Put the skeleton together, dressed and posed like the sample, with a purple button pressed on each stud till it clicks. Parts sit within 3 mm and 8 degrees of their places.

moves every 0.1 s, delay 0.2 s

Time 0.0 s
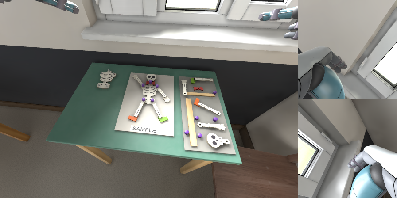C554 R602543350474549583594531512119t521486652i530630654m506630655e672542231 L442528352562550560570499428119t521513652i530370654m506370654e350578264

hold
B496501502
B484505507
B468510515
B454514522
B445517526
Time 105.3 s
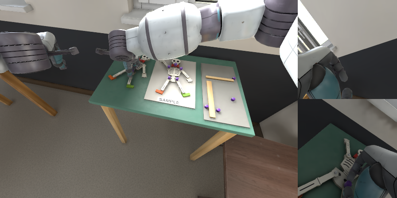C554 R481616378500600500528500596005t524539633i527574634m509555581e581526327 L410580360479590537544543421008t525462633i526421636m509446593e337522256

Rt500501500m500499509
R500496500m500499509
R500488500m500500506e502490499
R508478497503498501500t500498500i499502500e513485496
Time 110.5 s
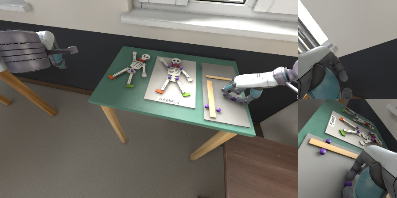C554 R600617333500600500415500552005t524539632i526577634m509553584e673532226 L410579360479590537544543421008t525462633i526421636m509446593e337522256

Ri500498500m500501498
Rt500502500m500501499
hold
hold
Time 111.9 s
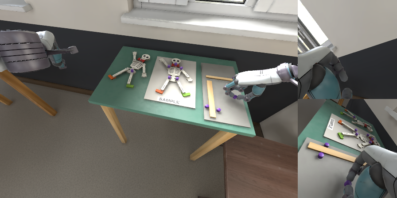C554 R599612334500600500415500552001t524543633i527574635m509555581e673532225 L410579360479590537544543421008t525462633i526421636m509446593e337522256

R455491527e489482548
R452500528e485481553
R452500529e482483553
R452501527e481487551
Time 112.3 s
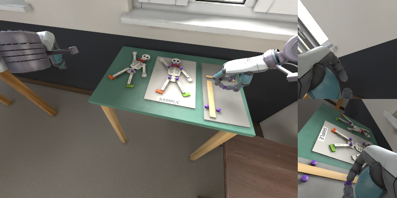C554 R584606343500600500415500552001t524543633i527574635m509555581e670528238 L410580360479590537544543421008t525462633i526421636m509446593e337523256

R452500527e478488550
R452500528e475488550
R452500528e473490549
R452500528e471491547
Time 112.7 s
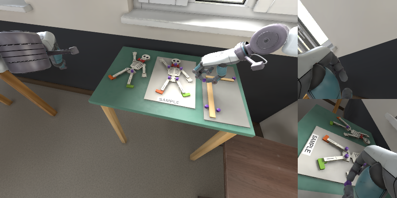C554 R567606353500600499415501552001t524543633i527574635m509555581e662521259 L410580360479590537544543421008t525462633i526421636m509446593e337522256

R453500528e467489546
R453501528
R453500529
R452500528
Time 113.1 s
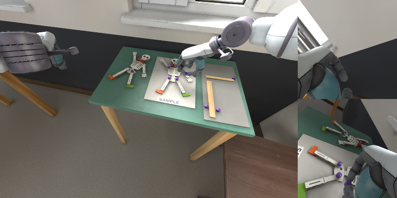C554 R546606365500600499415500552001t524543633i527574635m509555581e650517279 L410580360479590537544543421008t525462633i526421636m509446593e337522256

R452500528e460494539
R452500528
R453500529
R453501528e457501533
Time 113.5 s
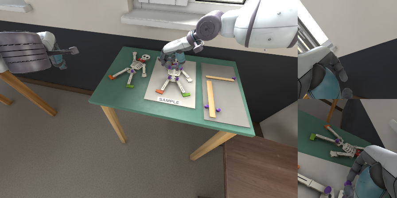C554 R526607377500600499415500552001t524543633i527574635m509555581e635516296 L410580360479590537544543421008t525462633i526421636m509446593e337523256

R453500529e455499531
R453501528
R455504526
R465512521
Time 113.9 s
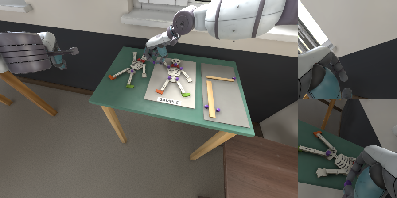C554 R507607388500600499415500552001t524543633i527574635m509555581e618515309 L410580360479590537544543421008t525462633i526421636m509446593e337523256

R478517514
R491514507
hold
hold
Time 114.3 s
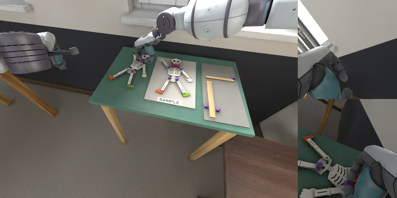C554 R495611396500600499415500552001t524543633i527574635m509555581e604520318 L410580360479591537544543421008t525462633i526421636m509446593e337522256

hold
hold
R502504500e501497499
R504507499
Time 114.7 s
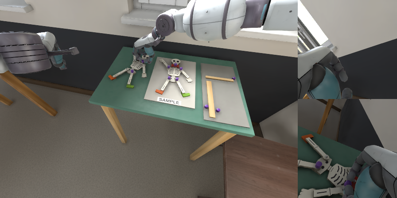C554 R494612396500600500415500552001t524543633i527574635m509555581e603521318 L410580360479590537544543421008t525462633i526421636m509446593e337523256

R503507499
R501505499
R500504500
R500504500
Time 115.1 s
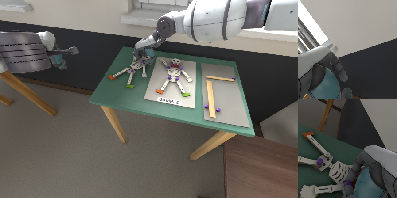C554 R495614395500600500415500552001t524543633i527574635m509555581e604520318 L410580360479590537544543421008t525462633i526421636m509446593e337522256

R500505500
R500505500
R500504500
hold
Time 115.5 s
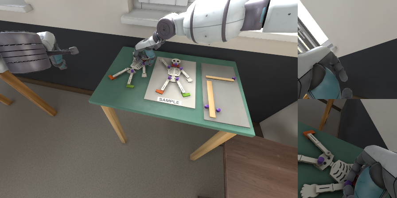C554 R495616395500600500415500552001t524543633i527574635m509555581e604521318 L410580360479590537544543421008t525462633i526421636m509446593e337522256

hold
Rt500501500i500499500
Rt500500501i500499500
Rt500499500i500501500
hold
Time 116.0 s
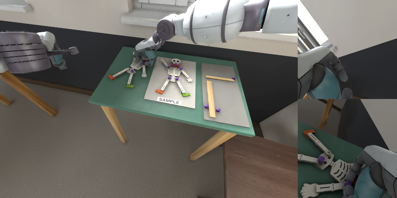C554 R495616396500600500415500552001t524543633i527574635m509555581e603522319 L410580360479590537544543421008t525462633i526421636m509446593e337522256

Rt500499500i500502500
Rt500498500
Rt500496500i499504500
hold
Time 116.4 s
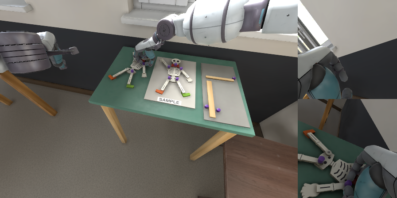C554 R495616395500600500415500552003t524541633i527575635m509555581e603522318 L410580360479590537544543421008t525462633i526421636m509446593e337522256

Rm500499505
Rm500499508
R500496500m500499509
R500488500m500500507
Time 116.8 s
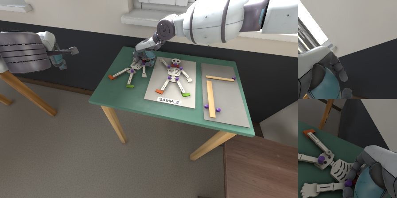C554 R495616395500600500415500552009t524538633i526579635m509555582e603522318 L410580360479590537544543421008t525462633i526421636m509446593e337522256

R505478496502497500500t500497500i500503500
R513472487505492501500m500501503e524489487
R521475479508487502500e535493481
R525485474509484502500m500500501
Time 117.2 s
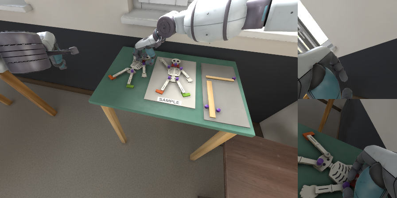C554 R496612395500600501414499551010t524537633i526580635m509554591e605520317 L410580360479590537544543421008t525462633i526421636m509446593e337522256

R527494473509483501500
R527498473509482500500
R527498473509482499500
R527498472508482498500e531511477
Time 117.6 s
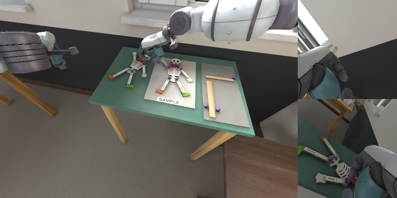C554 R503605388497599512407493535013t524535633i526582635m509555593e620520309 L410580360480590537544543421008t525462633i526421636m509446593e337523256

R528498472507482497500e530508476
R528499472506481496500e527509477
R528500471505481495500e524508478
R528500471504481494500e520504480
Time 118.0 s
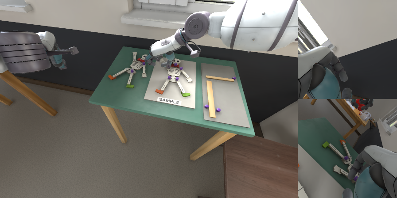C554 R515603376495597524401493508013t524535633i526582635m509554593e633524299 L410580360480590537544543421008t525462633i526421636m509446593e337522256

R529500471502481493500
R529500472501481493500
R529501472500481492500
R529502472500481492500
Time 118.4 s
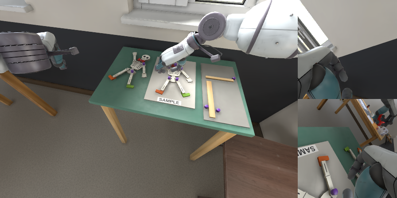C554 R527603365495595530402500481013t524535633i526582635m509554593e642527291 L410580360480590537544543421008t525462633i526421636m509446593e337523256

R529501471499481492500e512497486
R530501471499482492500e512495485
R529501472498482492500e510495487
R528500473497481492500e508495489
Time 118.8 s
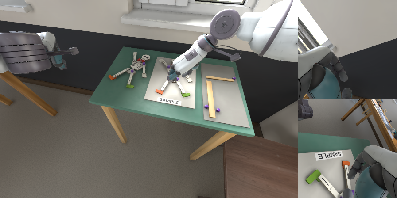C554 R538603353496595530410510457013t524535633i526582635m509554593e648527284 L410580360480590537544543421008t525462633i526421636m509446593e337522256

R528503473495481492500e505498493
R528503474494482492500e504498494
R528504475493482493500e502498496
R527503476492482494500
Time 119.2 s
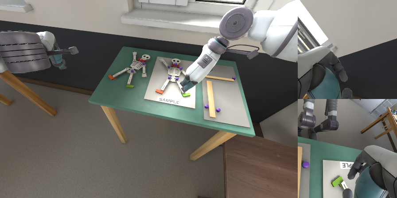C554 R549603342499596527426517436013t524535633i526582635m509554593e652526279 L410580360479590537544543421008t525462633i526421636m509446593e337522256

R527504476490483495500
R527505476489483495500
R526506477489483496500
R526508477489482498500e501502499
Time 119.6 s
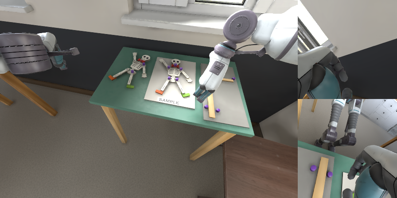C554 R560605332500598518445515418013t524535633i526582635m509554593e654527276 L410581360479590537544543421008t525462633i526421636m509446593e337523256

R522513480490485499500
R517518486493489499500
R510518491495493499500
R505511496
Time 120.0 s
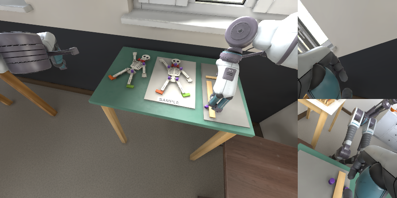C554 R570608322500600504465504406013t524535633i526582635m509554593e655527275 L410580360479590537544543421008t525462633i526421636m509446593e337523256

hold
hold
hold
R504504498
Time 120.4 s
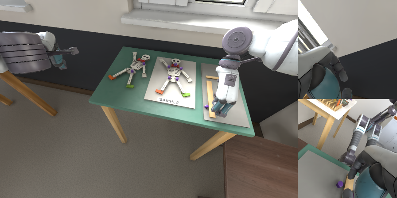C554 R573612320500600500471500404013t524535633i526582635m509554593e654529275 L410580360479590537544543421008t525462633i526421636m509446593e337522256

R507508497
R508510496
R505510497t500501500i500499500
R503510499
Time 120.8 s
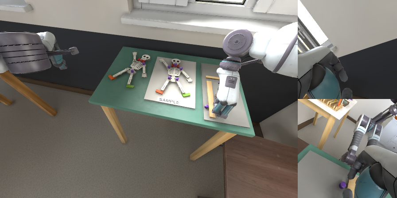C554 R574614319500600500471500404013t524535633i526582635m509554593e655530274 L410580360479590537544543421008t525462633i526421636m509446593e337522256

R501510500t500503499i500497499m500500497
Rt500499500i499500500m499500500
R499503500t500501500i500499500m500500499
Rt500502500i500498500m500500496
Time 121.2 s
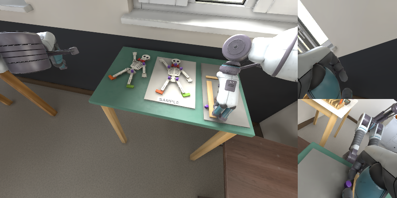C554 R576618318501600500471500404011t524536632i526580634m509554592e656532273 L410580360479590537544543421008t525462633i526421636m509446593e337522256

R500501500i500498500m500500496
Rm500500496
Rt500502499i500499500m500500496
Ri500499500
